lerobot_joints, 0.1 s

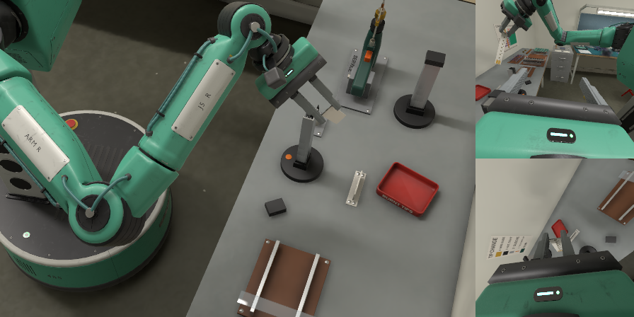R joints 76 40 -53 105 41 -99 -75, 708 -257 326, 72 -15 -68, -63 -54 -55, 24. L joints 35 23 -14 109 -68 79 -49, 519 80 287, -15 -99 -7, -98 15 -10, 110. Torso joints 567. Camera 663 -932 1157, -9 55 -83, 99 17 1
{"right_j1.pos": 76.5, "right_j2.pos": 40.1, "right_j3.pos": -52.6, "right_j4.pos": 105.4, "right_j5.pos": 41.2, "right_j6.pos": -98.6, "right_j7.pos": -74.6, "right_grip.pos": 22, "left_j1.pos": 34.9, "left_j2.pos": 23.4, "left_j3.pos": -13.8, "left_j4.pos": 109.5, "left_j5.pos": -67.7, "left_j6.pos": 78.9, "left_j7.pos": -48.8, "left_grip.pos": 100, "t1.pos": 567.1}

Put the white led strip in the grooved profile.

{"right_j1.pos": 81.9, "right_j2.pos": 38.2, "right_j3.pos": -57.1, "right_j4.pos": 105.4, "right_j5.pos": 43.2, "right_j6.pos": -99.8, "right_j7.pos": -89.2, "right_grip.pos": 16, "left_j1.pos": 34.9, "left_j2.pos": 23.4, "left_j3.pos": -13.8, "left_j4.pos": 109.5, "left_j5.pos": -67.7, "left_j6.pos": 78.9, "left_j7.pos": -48.8, "left_grip.pos": 100, "t1.pos": 567.0}
